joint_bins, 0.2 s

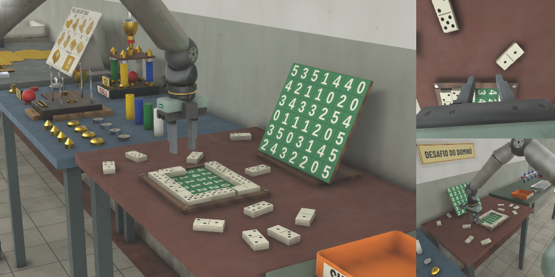R joints -3 47 14 90 -14 45 -73, 604 121 53, 0 0 -100, 100 9 0, 40. Torso joints 500. Base. Camera -6 -1122 475, 46 84 -28, 88 -48 0

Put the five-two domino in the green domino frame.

114 123 130 140 125 122 136 93 128 128 128 128
